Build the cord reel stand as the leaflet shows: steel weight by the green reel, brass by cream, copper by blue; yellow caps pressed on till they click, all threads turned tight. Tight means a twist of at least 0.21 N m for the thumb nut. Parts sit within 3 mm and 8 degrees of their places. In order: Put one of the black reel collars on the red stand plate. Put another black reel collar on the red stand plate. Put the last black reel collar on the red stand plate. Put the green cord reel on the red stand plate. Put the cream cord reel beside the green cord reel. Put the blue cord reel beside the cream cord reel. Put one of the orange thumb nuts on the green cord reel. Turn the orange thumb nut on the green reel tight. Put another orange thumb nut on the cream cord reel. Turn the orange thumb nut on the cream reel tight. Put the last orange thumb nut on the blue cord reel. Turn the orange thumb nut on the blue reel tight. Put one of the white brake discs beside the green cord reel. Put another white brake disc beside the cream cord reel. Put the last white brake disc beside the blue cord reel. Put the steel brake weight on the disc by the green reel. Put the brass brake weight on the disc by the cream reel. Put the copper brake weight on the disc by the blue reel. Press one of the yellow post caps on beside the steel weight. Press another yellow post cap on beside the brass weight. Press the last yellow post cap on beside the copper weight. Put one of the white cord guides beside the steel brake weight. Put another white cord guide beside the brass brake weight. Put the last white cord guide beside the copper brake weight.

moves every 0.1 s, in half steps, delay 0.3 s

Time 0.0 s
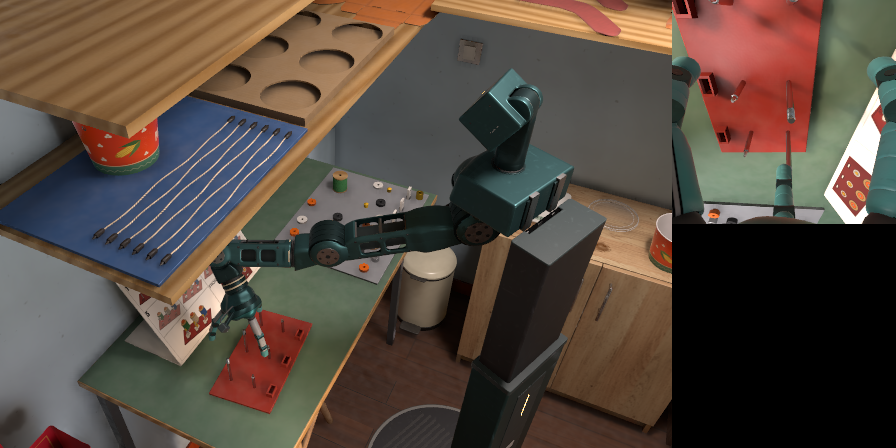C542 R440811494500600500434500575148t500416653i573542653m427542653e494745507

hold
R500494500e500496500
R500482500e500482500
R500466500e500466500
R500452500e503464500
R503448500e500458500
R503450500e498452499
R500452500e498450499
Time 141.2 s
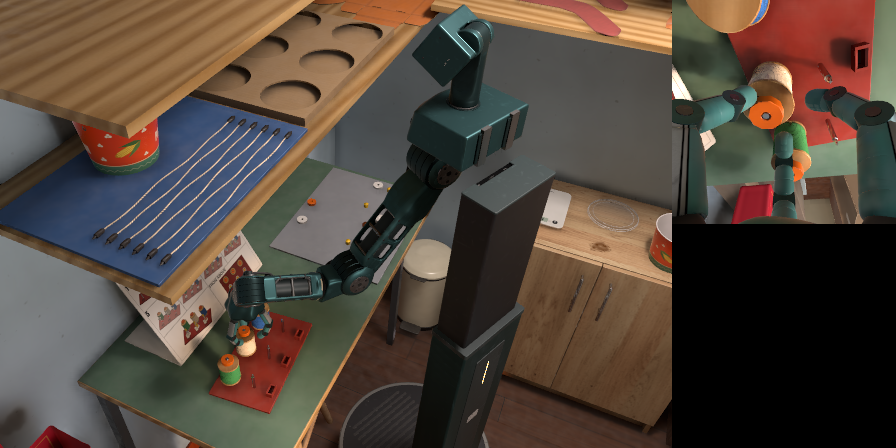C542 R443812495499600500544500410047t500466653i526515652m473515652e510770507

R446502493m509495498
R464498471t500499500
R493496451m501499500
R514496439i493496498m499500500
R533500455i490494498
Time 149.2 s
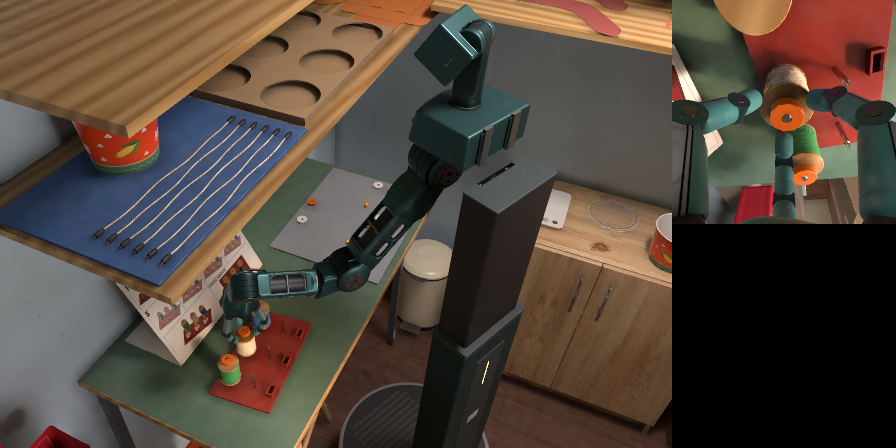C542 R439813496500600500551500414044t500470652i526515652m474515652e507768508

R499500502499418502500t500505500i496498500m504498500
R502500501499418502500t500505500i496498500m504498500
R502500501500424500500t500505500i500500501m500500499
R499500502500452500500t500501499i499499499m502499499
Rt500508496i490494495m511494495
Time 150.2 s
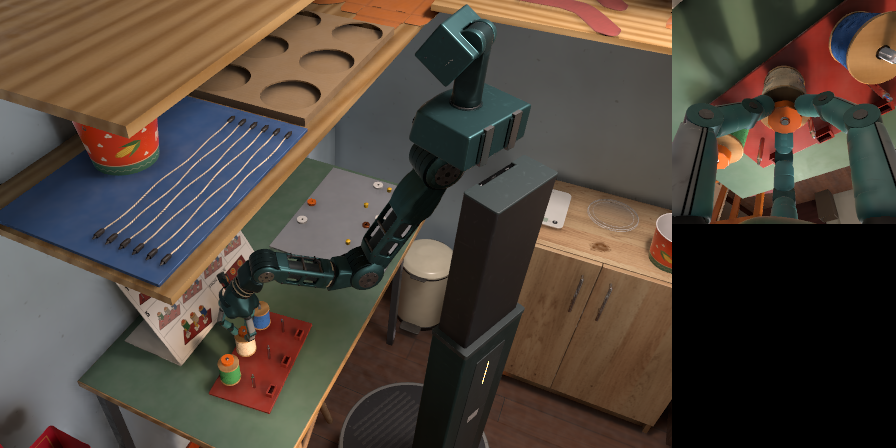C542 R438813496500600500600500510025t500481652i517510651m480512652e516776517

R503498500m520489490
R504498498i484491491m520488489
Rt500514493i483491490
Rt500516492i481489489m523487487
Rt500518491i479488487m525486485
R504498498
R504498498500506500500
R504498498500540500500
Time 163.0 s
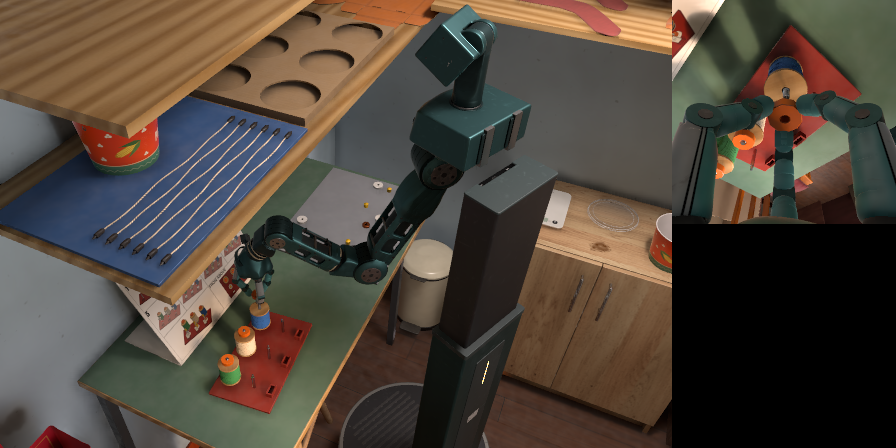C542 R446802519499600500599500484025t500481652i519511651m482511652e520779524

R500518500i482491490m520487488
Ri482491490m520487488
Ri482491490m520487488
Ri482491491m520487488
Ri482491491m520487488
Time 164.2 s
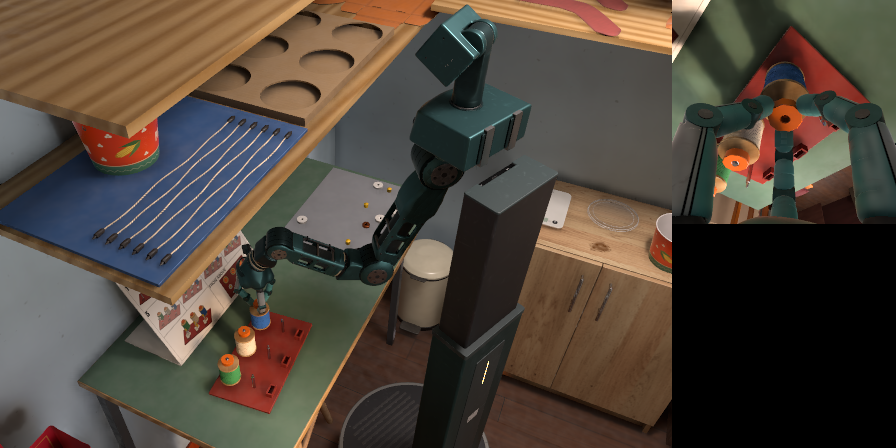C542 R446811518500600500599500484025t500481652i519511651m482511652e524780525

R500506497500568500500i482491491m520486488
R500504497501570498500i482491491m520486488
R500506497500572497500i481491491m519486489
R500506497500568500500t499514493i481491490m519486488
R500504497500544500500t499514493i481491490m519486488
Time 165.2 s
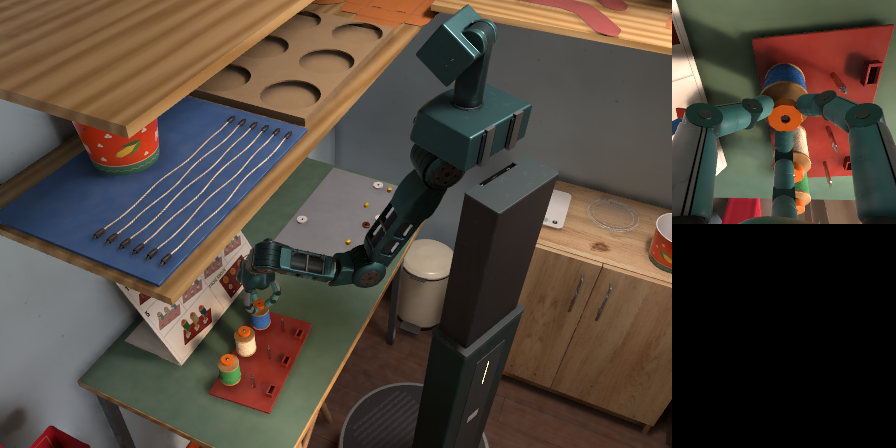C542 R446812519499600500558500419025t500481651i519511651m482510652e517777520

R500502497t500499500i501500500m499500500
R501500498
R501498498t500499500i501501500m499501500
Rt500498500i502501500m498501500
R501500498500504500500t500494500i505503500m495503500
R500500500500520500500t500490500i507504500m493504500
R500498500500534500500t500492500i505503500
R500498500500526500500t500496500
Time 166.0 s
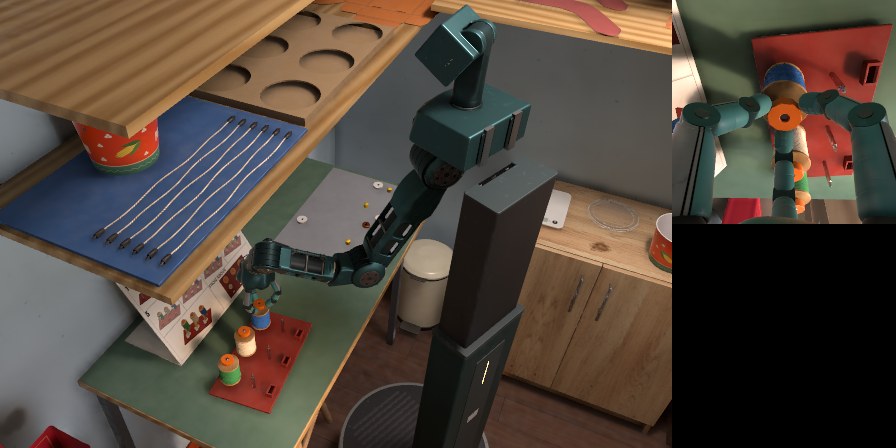C542 R447812518499600500558500419030t500478652i521512652m480512652e517777520

hold
hold
hold
hold
hold
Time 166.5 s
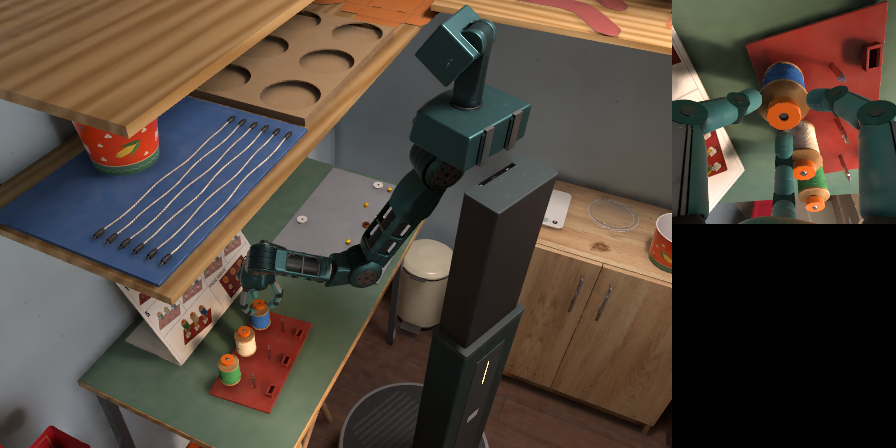C542 R447812518499600500543500410046t500469652i527516652m473515652e515776519

R502500501
hold
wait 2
R524500498
R542500500
R523500519
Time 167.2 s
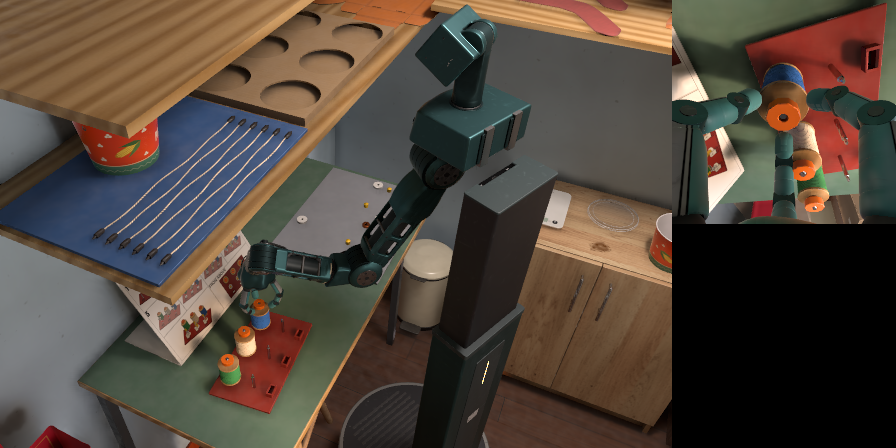C542 R447812518499600500543500410046t500468652i527516652m473516652e515776519

R490500537
R462500532
R447502519m506496499
R449502493501502498500m509495498
R463500466
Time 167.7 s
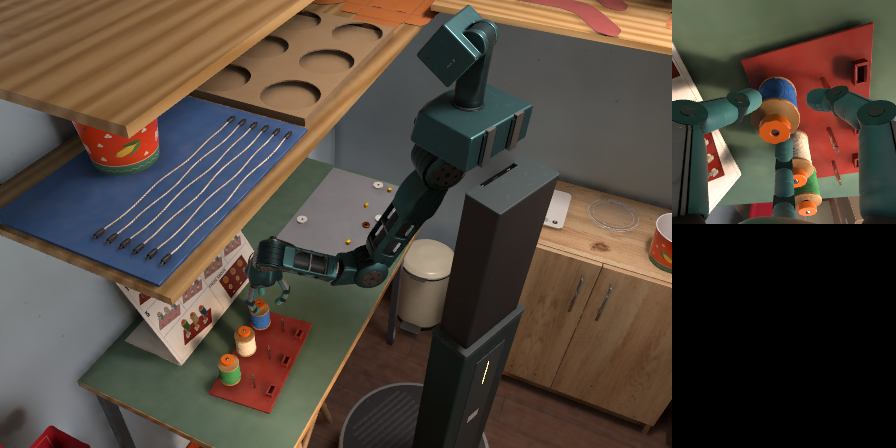C542 R450811522499600500544500410052t500468652i527516652m465520654e519778521

R490498449i500500501m501499500
R512498442i494496499
R534500460i491495498
R547502487i495497499
R549502518i499500500
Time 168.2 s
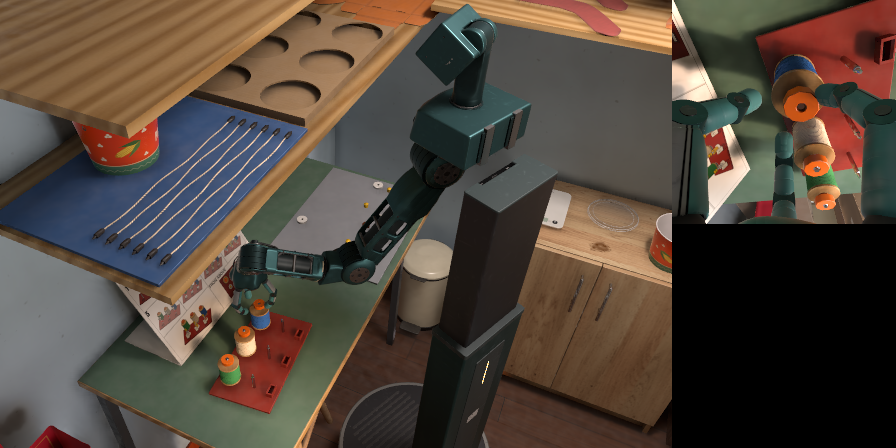C542 R443812517500600500543500410050t500468652i533519653m474515652e510773518

R546504538t500507499
R524502549t500509498
R491498547t500504499
R459500532t500501500
R440502518t500499500
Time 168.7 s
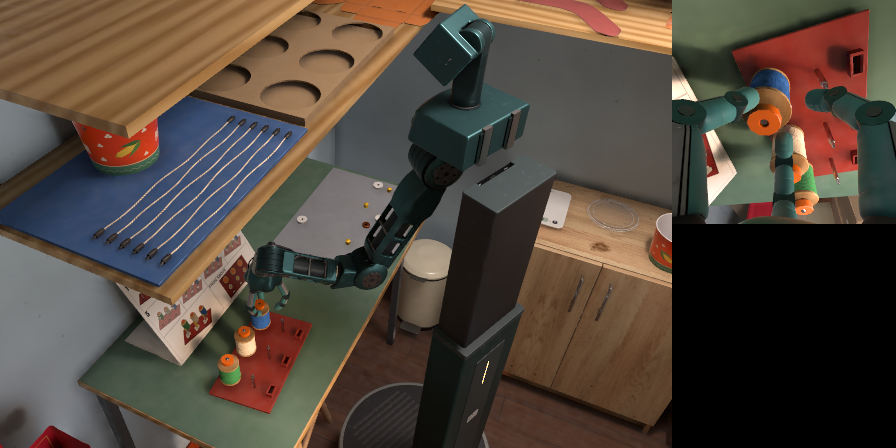C542 R452812518500600500543500410046t500468653i526515652m473515652e519778518

R446504493m509495498
R463500469t500499500
R492498450m501499499
R513498441m499500500
R533500455i491495498
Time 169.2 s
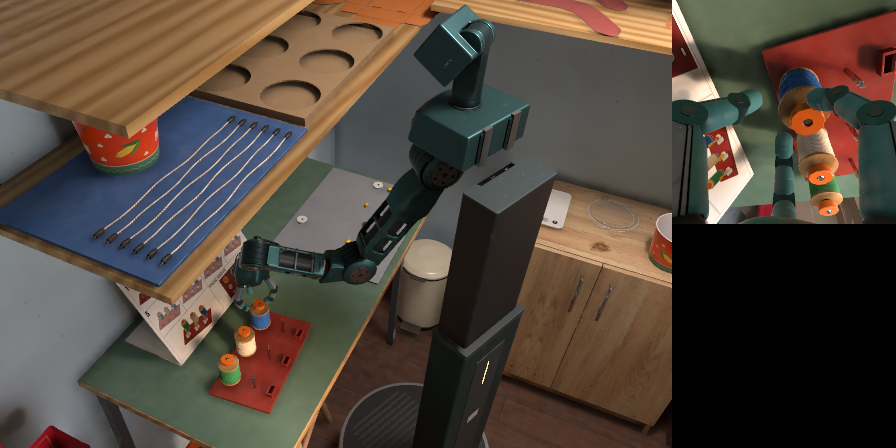C542 R442812522501600500543500410048t500469652i530518653m473515653e512774520

R545502486
R548502519t500501500i499499500
R548504542t500507499
R525502550t500509498
R491500547t500504499
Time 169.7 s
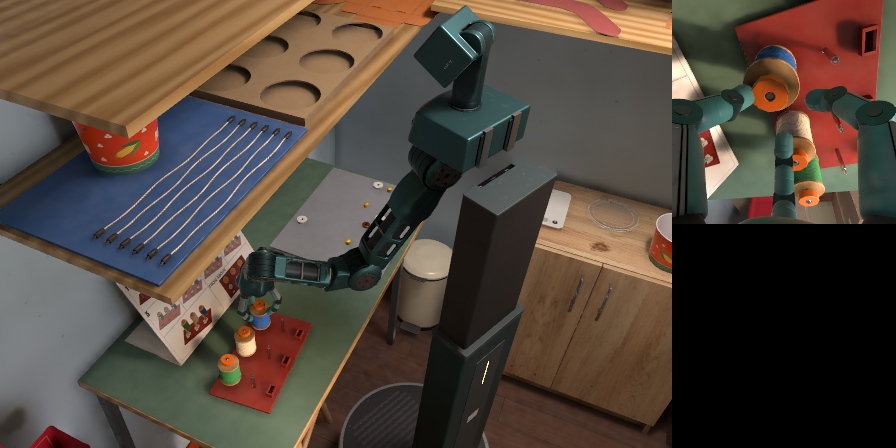C542 R447811513499600501543501410050t500461654i526515652m473515652e515775516

R459500530t500501500i501500500
R441502517t500499500
R446504496m509495498
R465500470t500499500
R492496450m501499500
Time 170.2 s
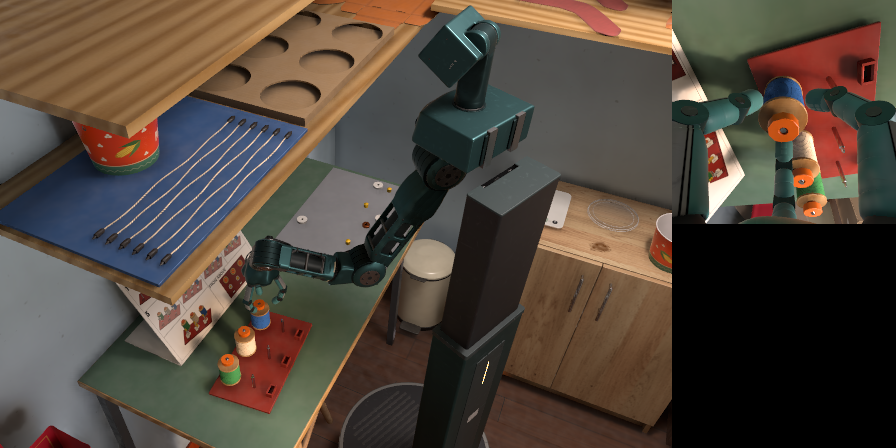C542 R448812522500600500544500410049t500470652i527515652m468519654e517777521

R513496441i493496499
R533500455i491495498m499501500
R546504484
R548502519i499500500
R548504542t500508499
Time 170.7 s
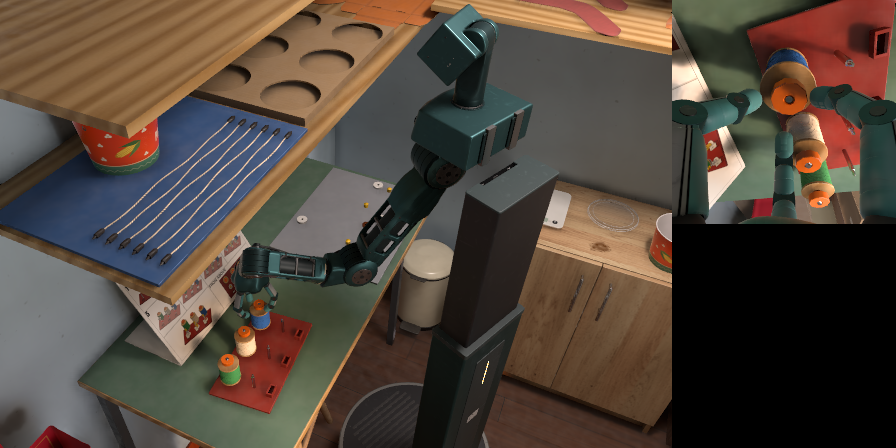C542 R444812514500600500543500410047t500469652i529516653m474515652e511773517

R525502550t500510498
R492500546t500504499
R459500530t500500501
R440502518t500498501m507496499
R445502495m509495498
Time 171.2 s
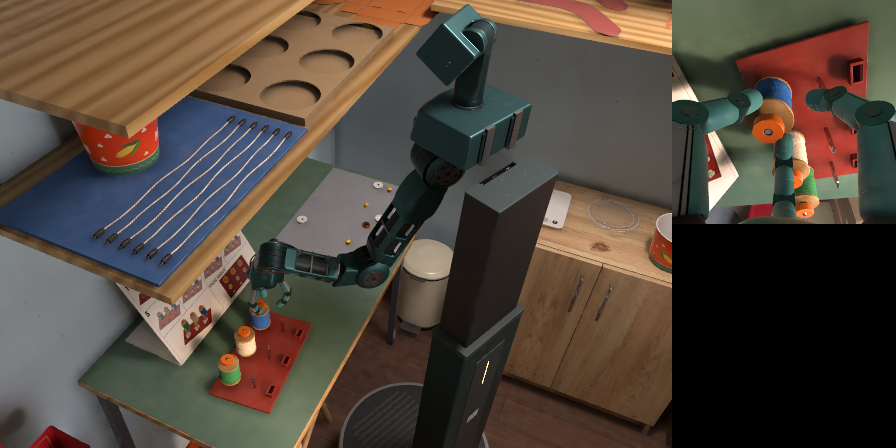C542 R452812521500600499544500410048t500470652i526515652m469518653e519778520

R463500469m505497499
R495498449m501500500
R514498439
R532500456i491495498
R545502486i496498499
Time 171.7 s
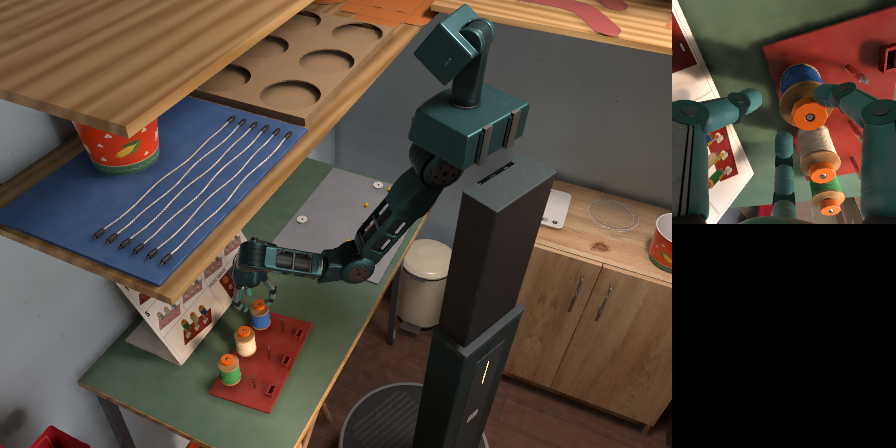C542 R442812520501600500543500410051t500469653i535520654m474515652e511773519

R548502519i499500500
R548504542t500507498
R525500550t500510498
R492498546t500504499
R459500530t500501500
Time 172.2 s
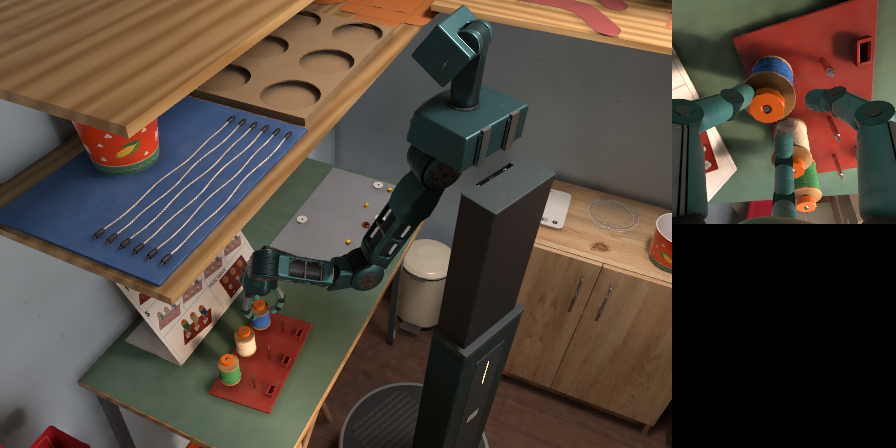C542 R450812516500600500544501410048t500463654i526515652m474515652e517776517

R440502518t500499500
R445504495m509495498
R463500469t500499500
R493496451m501500500
R513498441
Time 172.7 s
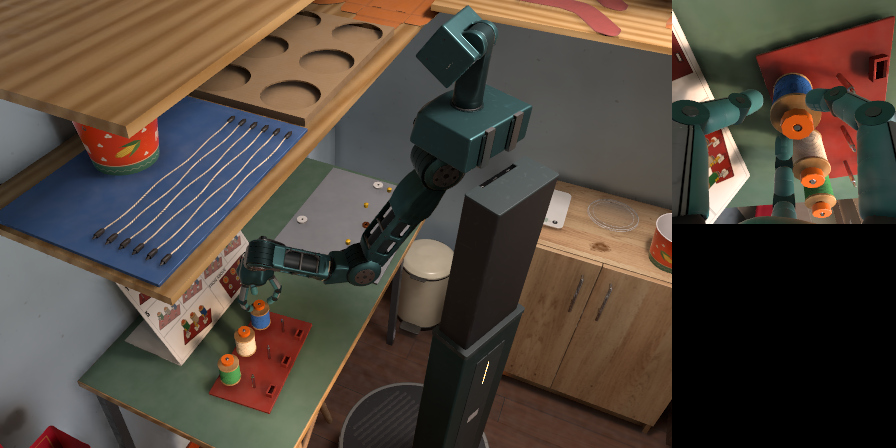C542 R444812523500600500543500410046t500470652i527515653m471516653e514776521

R533500455i491495498
R546502484
R548502519i499499500
R548504542t500507499i501501500
R525500550t500510498
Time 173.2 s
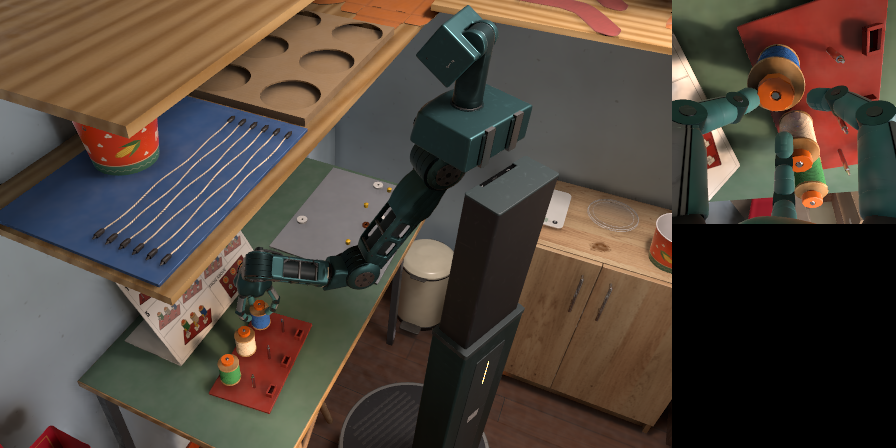C542 R445812513499600501543501410047t500467653i528516653m474515652e513774516

R492498546t500504499
R459500530t500501500
R443502518t500499500
R470504493m509495497
R505500469t500499500m505497498
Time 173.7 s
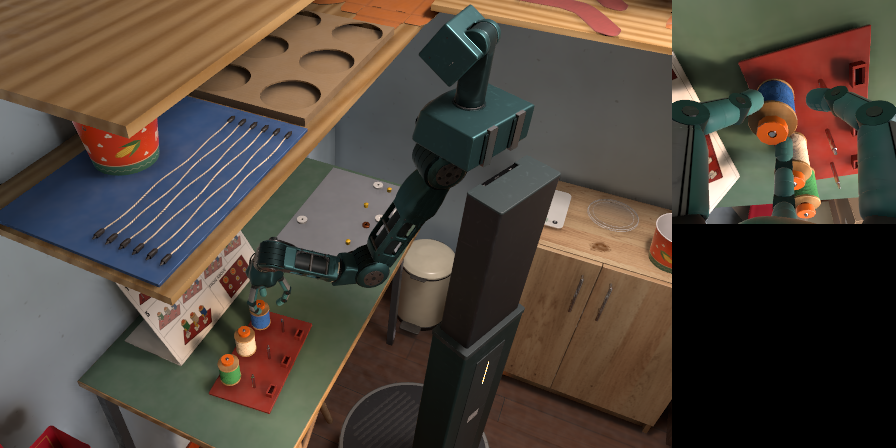C542 R451812522500600500544500410051t500470652i527516652m465520654e519778520

R518496471m501499500
R511496485m499501501
hold
hold
hold
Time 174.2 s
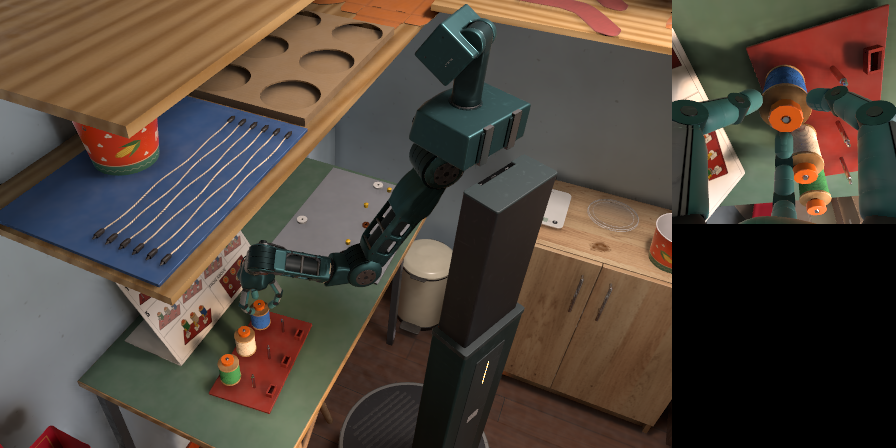C542 R447812519500600500543500410045t500469652i527516652m474515652e515776519

hold
R502498501
hold
hold
R497500500
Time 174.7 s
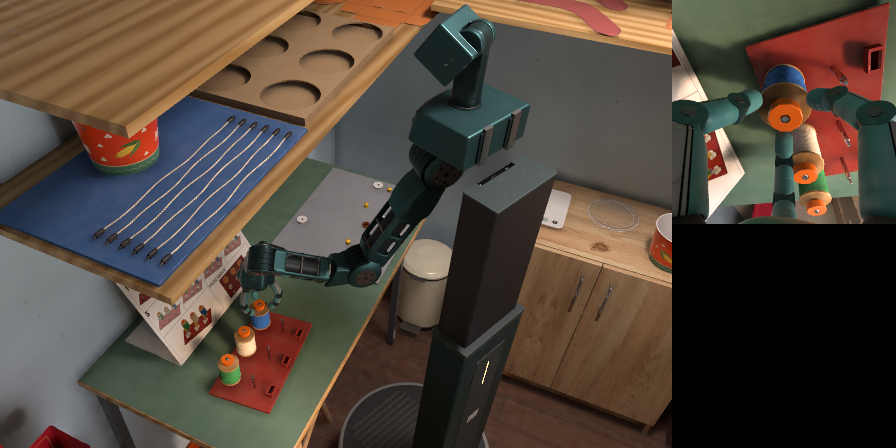C542 R447813519500600500543500410046t500469652i527516652m473516653e515776519

hold
hold
R526500499
R543500502
R525502520
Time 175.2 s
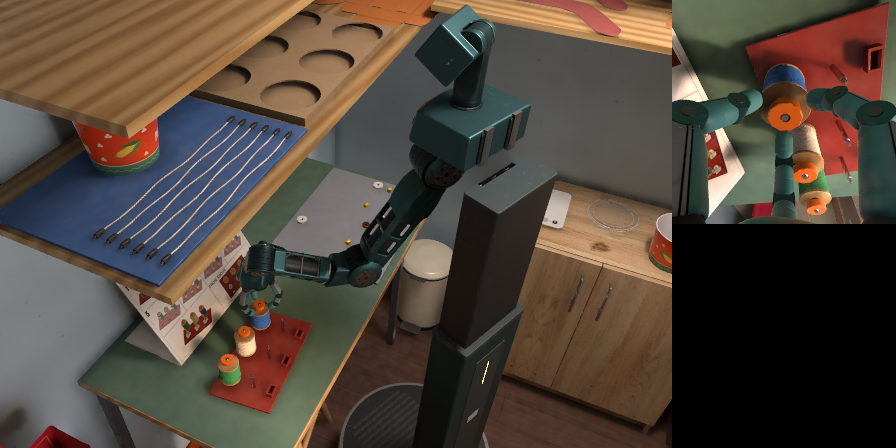C542 R446812519500600500543500410046t500469652i527516652m473516653e515775519

R490500537
R461500534
R444502519m507496498
R449502493m510494497
R464500464m505497499
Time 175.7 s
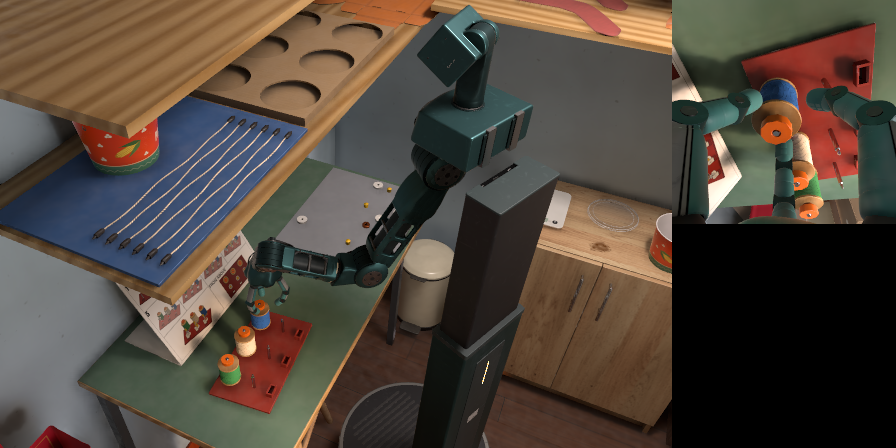C542 R450812522500600500544500410052t500469652i527516652m465520654e518778521

R493498448m501500500
R513498441i494497499
R532502456i490494498
R545502486m499501500
R548502519i499499500
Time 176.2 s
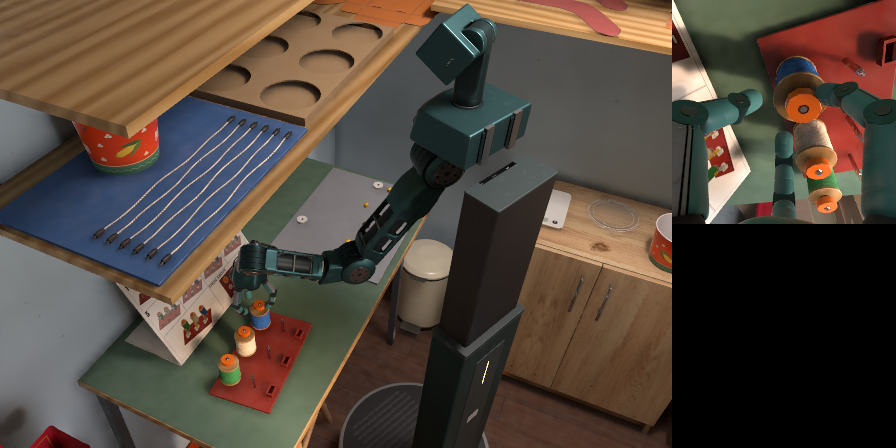C542 R442812517500600500543500410050t500469652i533519654m474515652e510773518

R547504541
R523502551t500508498
R491498547t500503499
R459500532m502499500
R443502518t500499501m508495499
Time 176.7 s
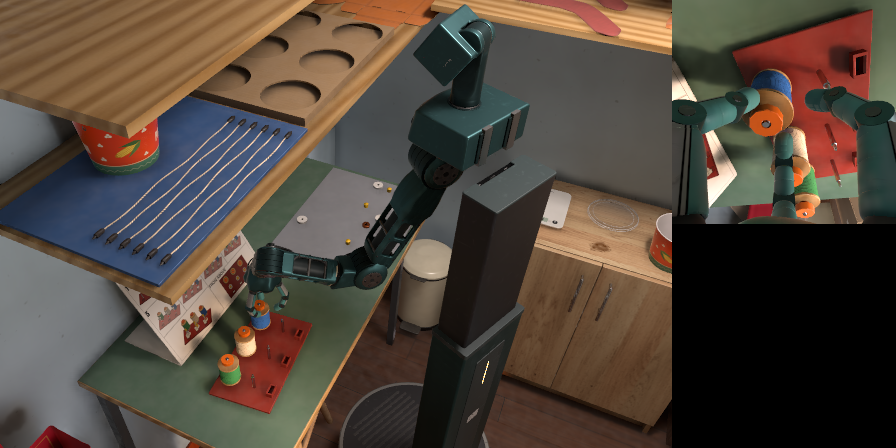C542 R452813519500600500543500410046t500468652i526515652m473516652e519778519

R446502493m510494498
R465500467m505497499
R492496450m501500500
R513498441
R530500455i491495498
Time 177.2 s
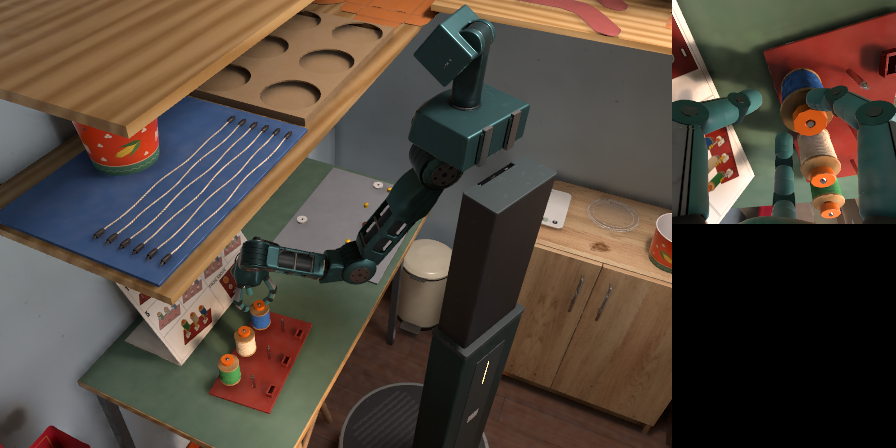C542 R442813523501600500543500410046t500469653i527516653m473516653e512774520

R546502484
R548502519i499499500
R547504541t500506498
R523502551t500508498
R491498547t500503499
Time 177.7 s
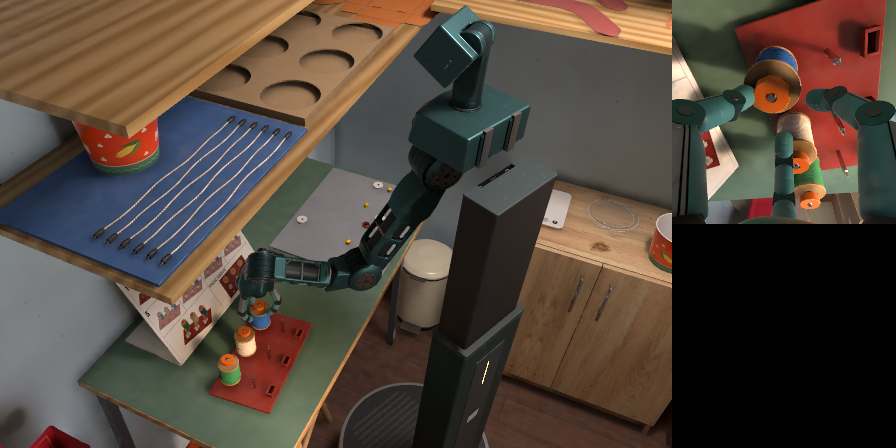C542 R447812513499600501543501410050t500462654i526515652m474515653e515775516

R459500532m502499499
R443502518t500499501m508495498
R446502493t500499500m510494497
R463500469m504497499
R493496451m501500500
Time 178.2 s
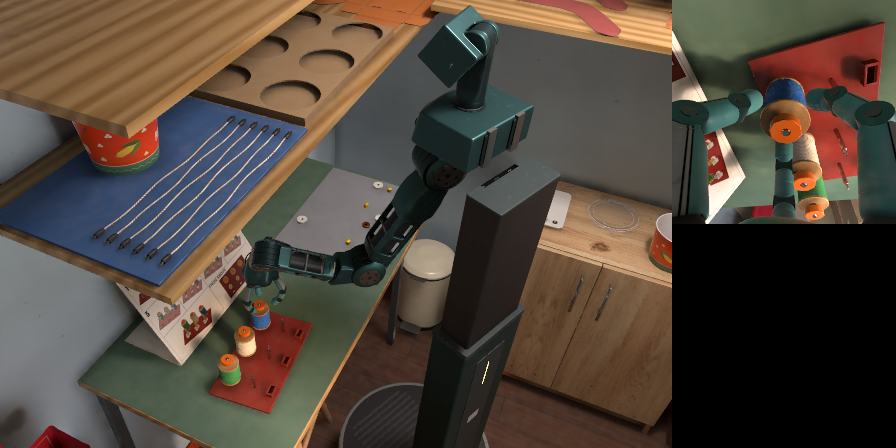C542 R449813522500600500544500410051t500470652i527515653m466520654e517777521

R512498442i494496498
R520500475i491495497m499501500
R524502518i494497498
R518502530i499499500
hold
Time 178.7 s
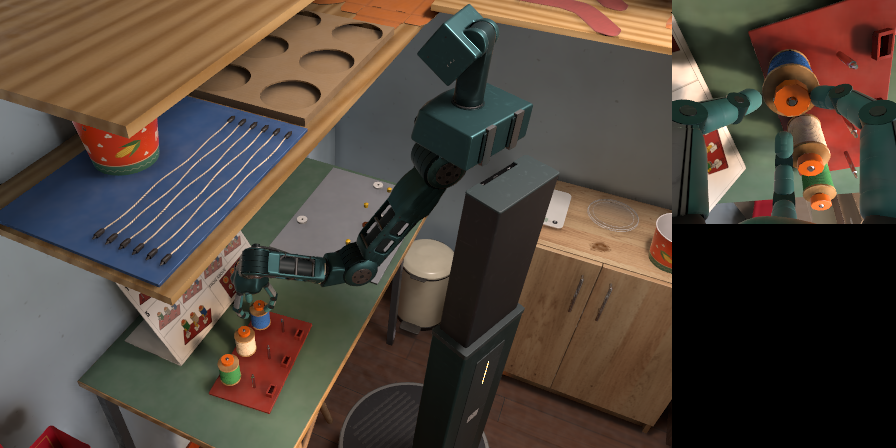C542 R443813515500600500544500410047t500469652i529517653m474515652e511773517

R504498505
hold
R498500496500494500500t500502500i498499500m502499500
R498502499500462500500t500504500i496498500m504498500
R503502502500426500500
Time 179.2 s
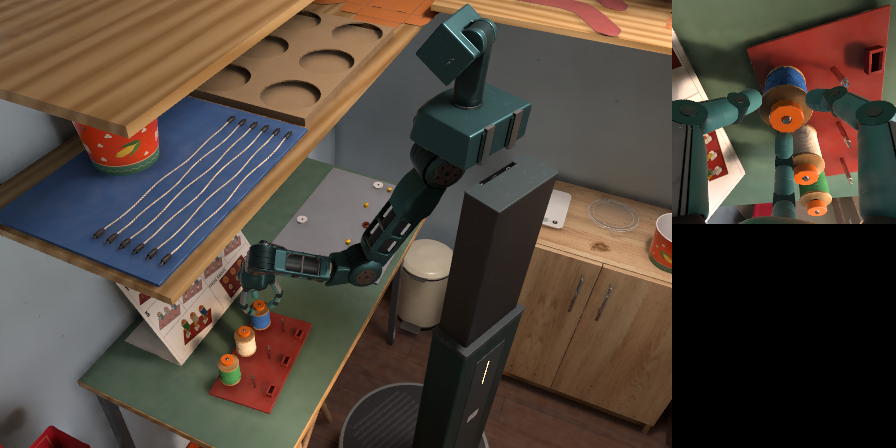C542 R447813519500600500543500410045t500469652i527515652m473515652e515776519

R506500505500408500500t500504500i496498500m504498500
R503498502499406502500t500504500i496498500m504498500
R500500500499406502500t500504500i496498500
R498500499500412500500t500504500i496498500m504498500
R497500500500446500500t500504500i496498500m499500500
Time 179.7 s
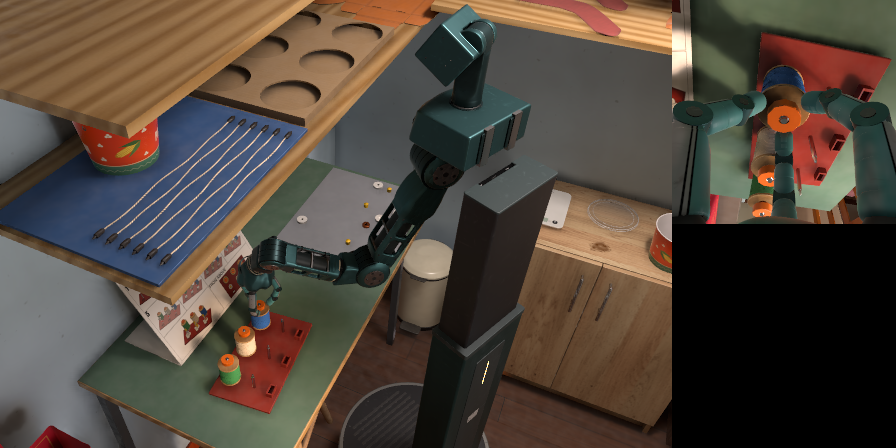C542 R447813519500600500583500445036t500474652i522513652m477513652e521779521

R500500503499480502500t500504500i496498500
Rt500504500i501500500
R502500501t500503499i495497498m506496498
Rt500511495i486492493m516491494
Rt500517491i478488487m522487488
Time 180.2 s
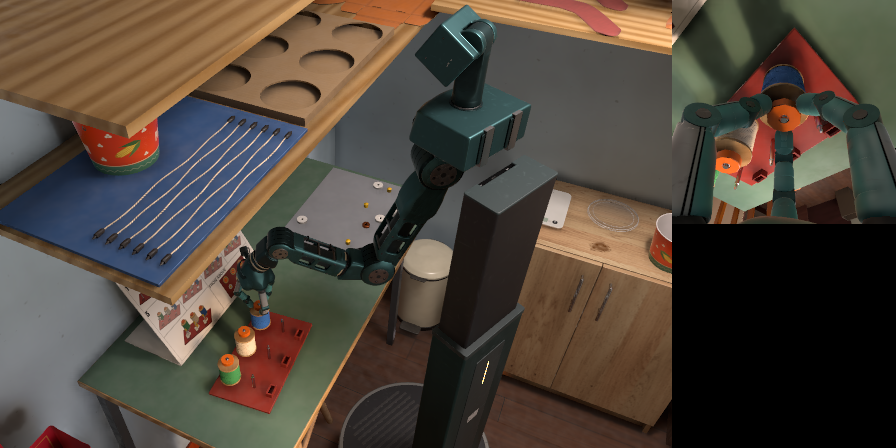C542 R447813519499600500600501493029t500479653i518511653m478513652e525781525

Rt500513494i483490491m517490492
Ri484491491m516491492
hold
Rt500513494
hold
R501500498
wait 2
R503500500501536498500
R503500500501572498500
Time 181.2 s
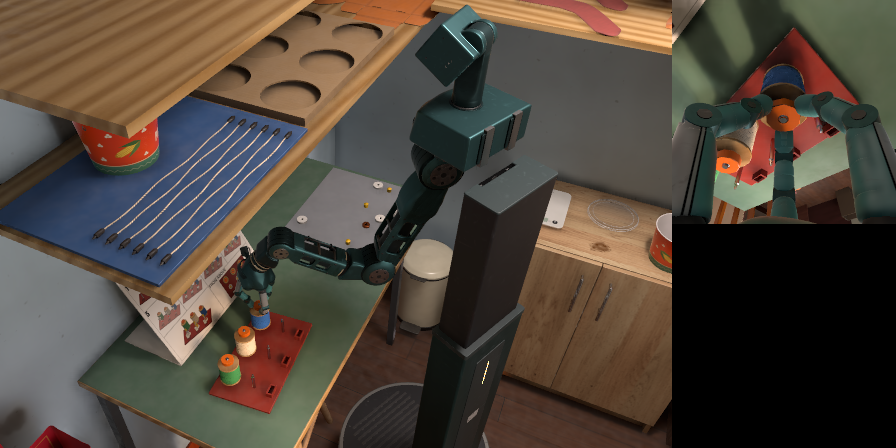C542 R447813519499600500600501492025t500480652i517510652m481511652e525781526

R501500498500588500500t500514493i484489491m516490491
R500500500500590500500t500516492i482488489m519488490
R500498500500590500500t500518491i480487487m521487488
R500498500501588498500t500519490i479486486m522486487
R500500500501588498500i479486486m522486487
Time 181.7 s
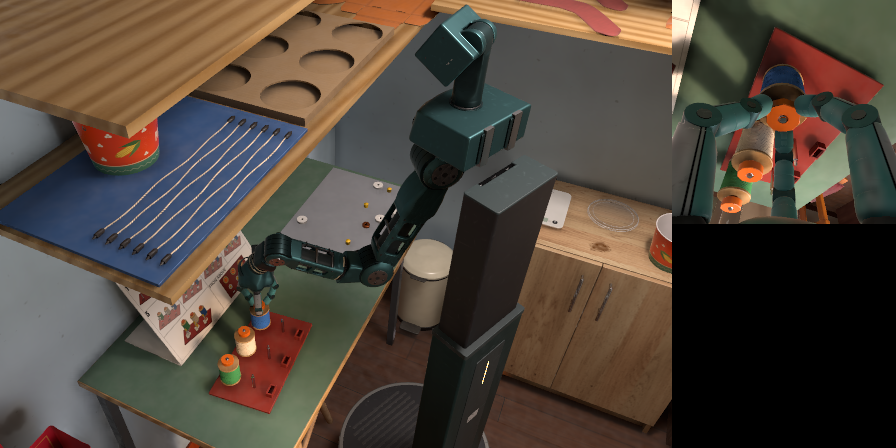C542 R447813519500600500588500452025t500479652i517510652m481511652e523780523

R500498500501582498500i479486487
R499498502500552500500t500518491i479486487m522486488
Rt500513494i486489492m515490492
Ri485489492m516489492
R499498502500500500500t500516492i482487489m518488490
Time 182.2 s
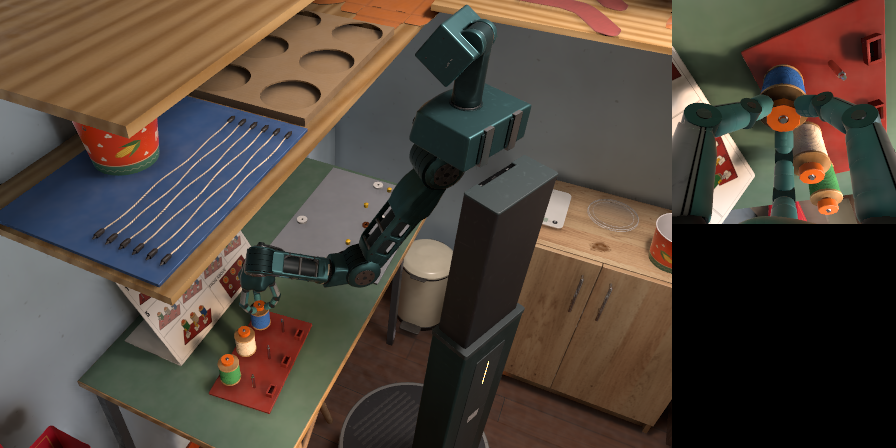C542 R447813519500600500533500406025t500480652i517510652m481511652e513774518

Rt500517491i480486487m521487488
Rt500514493i484488490m517489491
Rt500505498i494496497m506496497
R500496500t500499500i501500500m499500500
Rt500499500i501501500m499501500
Rt500498500i501501500m499501500
R500500500t500498500i501501500m498501500
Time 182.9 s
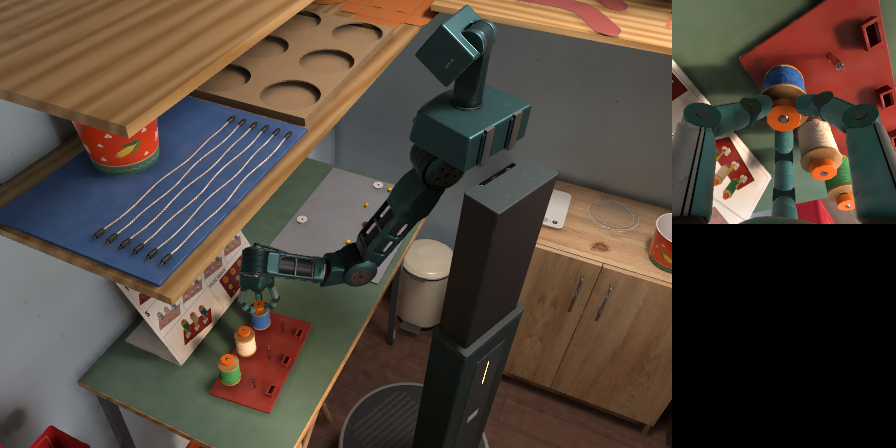C542 R447813518500600500518500402026t500479652i518510652m480511652e512773518

R502502501500494500500t500494500i506503500m495503500
R502502501500464500500t500494500i507504500m495503500
R500502500500430500500t500495500i505503500m497502500
R500500500500414500500
R502498501500412500500
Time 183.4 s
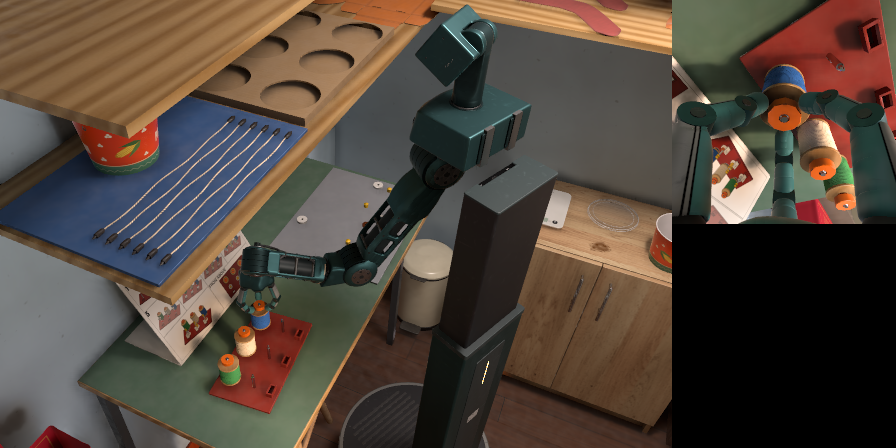C542 R447813519500600500523500403037t500474652i522513653m476514652e512774518

R502500501500412500500t500499500
R502500501499412502500
R500500500499412502500
R500500500500418503500
R499500502500448503500
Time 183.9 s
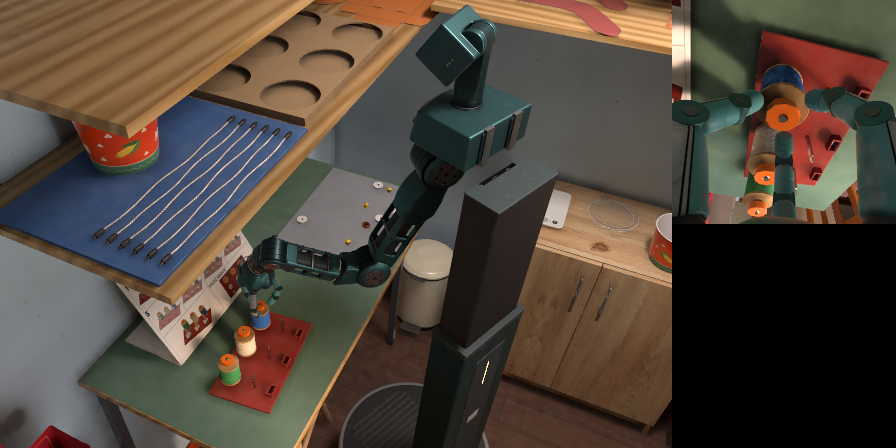C542 R447813519501600500581499441043t500470652i526515653m474515652e521779522

R500500503500482500500
hold
hold
Rt500502500i497498500m502499500
Rt500504500i495497500m504498500
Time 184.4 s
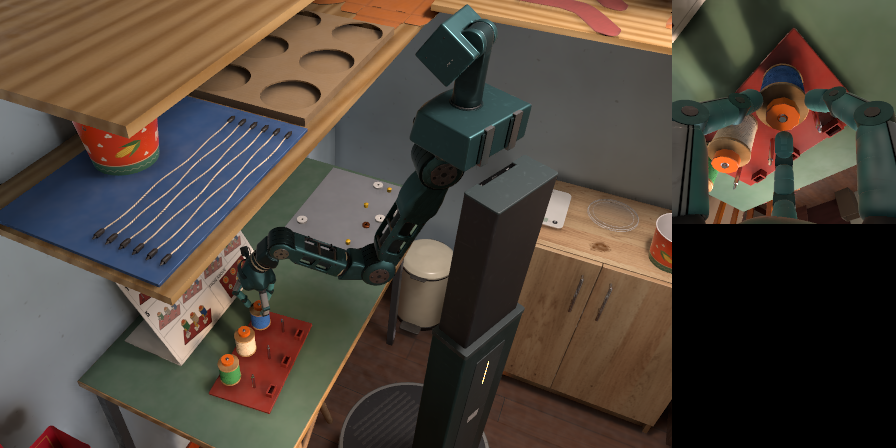C542 R447813519500600500600500493044t500470652i526515653m474515652e525781525

hold
Rt500504500i495497500m504498500
Rt500504500i495497500m504498500
Rt500504500i495497500m504498500
Rt500504500i495497500m504498500
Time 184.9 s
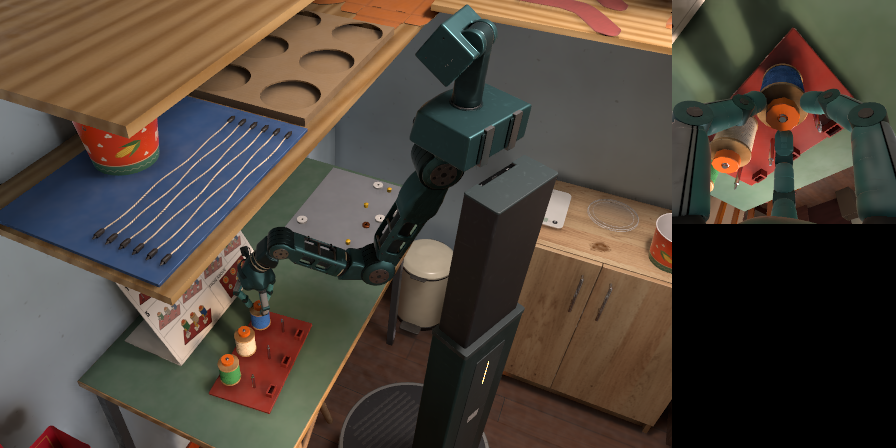C542 R447813519500600500600500492035t500473652i522512653m477513652e525781525

Rt500501500i499499499m501499500
Rt500507497i490494494m510494495
Rt500514494i481489489m519489490
Rt500519491i476486485m524486485
hold
hold
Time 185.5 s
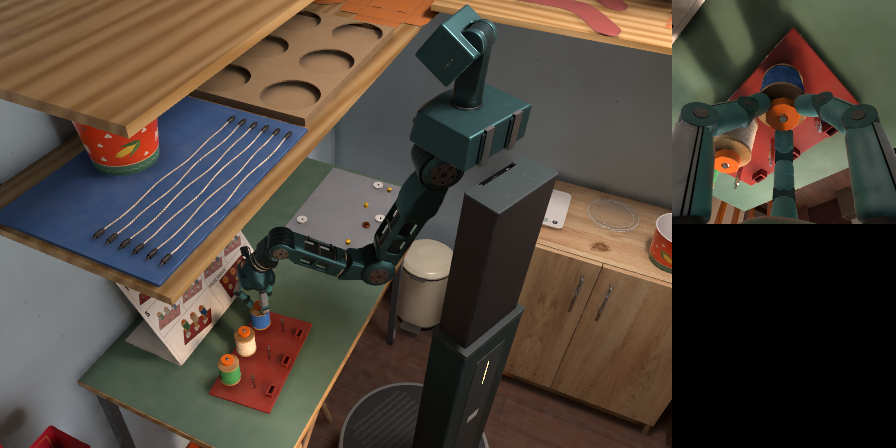C542 R447813519500600500600500492026t500477652i517510652m481511652e525781525

R501498498500536500500
R501498498500572500500
R501500498500586500500i478487486
R501498498500588500500
R498498499500590500500
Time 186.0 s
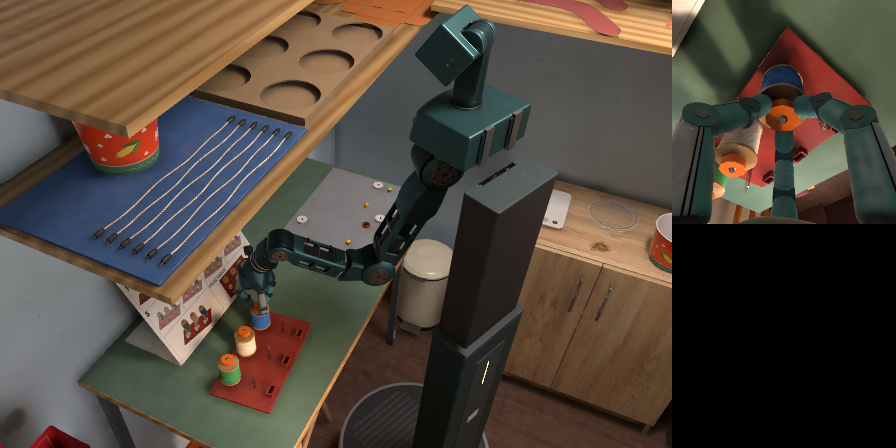C542 R447813519500600500597500475024t500479652i516509652m481511652e525781525

R498498499501590498500
R498498499501588498500
R497498500500582500500
R499498502500554500500
hold
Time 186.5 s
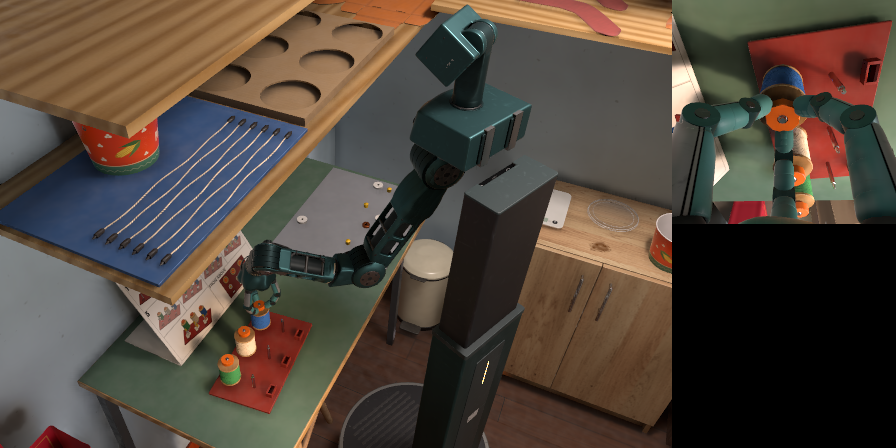C542 R447813519500600500548500412024t500479652i516509652m481511652e517777520

hold
R496498502500502500500
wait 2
Rt500512494i483491490m518489490
R497496500t500504498i494497497m506496497
Rt500499500i501500500m499500500
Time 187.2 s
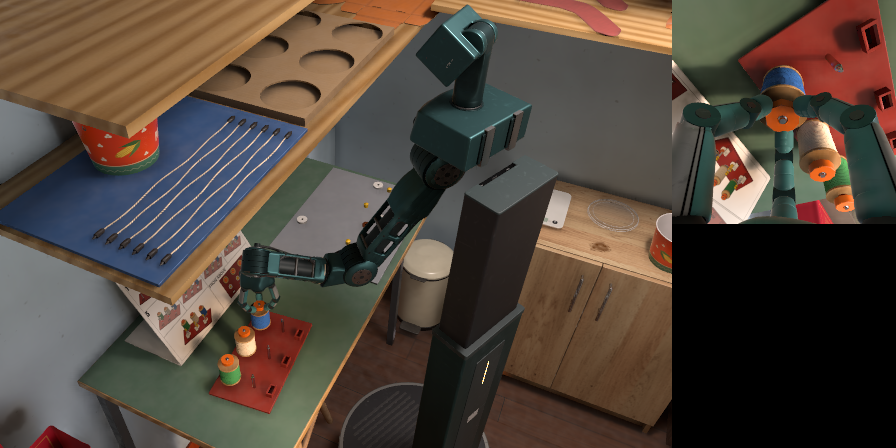C542 R447813518500600500519500402024t500479651i516509652m481511652e512774518

R497498500t500499500
Rt500498500i501501500m499501500
R500500500500494500500t500497500i501501500m499501500
R500500500500466500500t500494500i505503499m495503499
R500502500500434500500t500494501i508505500m495503500
R500500500500418500500i507504500
R502500501500414500500i504502500
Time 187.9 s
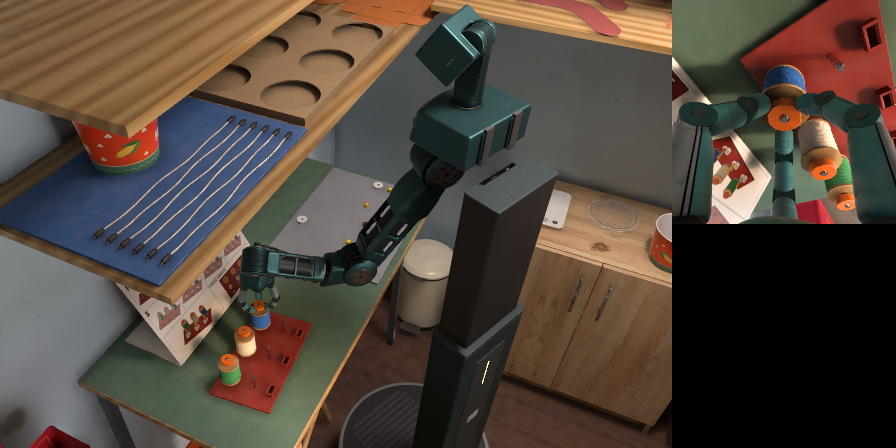C542 R447813519500600500519500402030t500477652i519511653m479512652e512774518

R502500501500416500500t500499500
R502500501500422500500t500499500
R499500502499450502500
hold
hold
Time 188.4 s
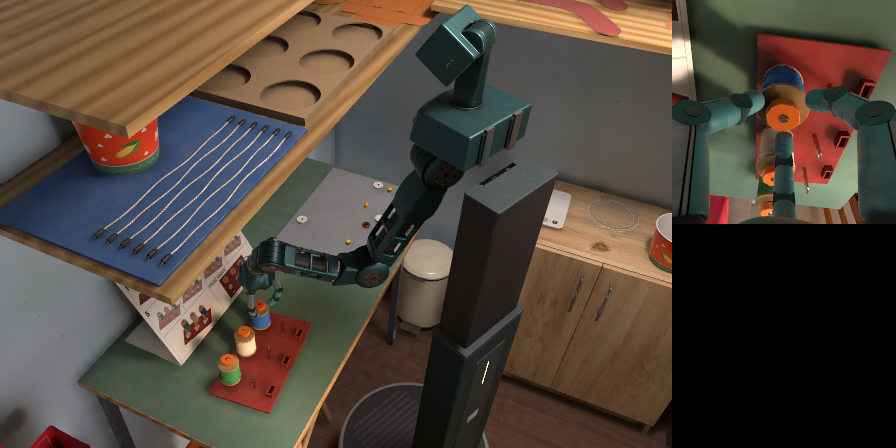C542 R447813519500600500574500433043t500471652i526515652m474515652e521779521

hold
Rt500505500i497498500m504498500
hold
Rt500505500i497498500m504498500
Rt500505500i496498500m504498500
Rt500505500m504498500
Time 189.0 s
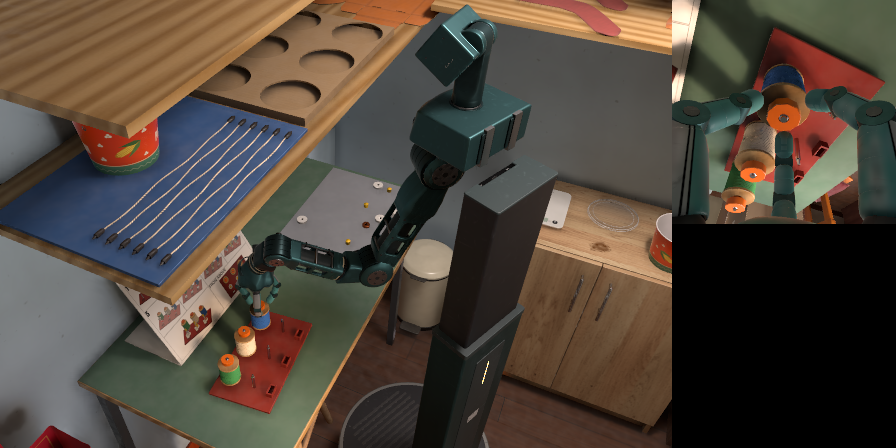C542 R447813519500600500590500457042t500471652i526515652m474515652e523780523

Rt500505500i497498500m504498500
Rt500499500i496498500m502499500
Rm500500499
R503500500t500499499i496498500
Ri496498501
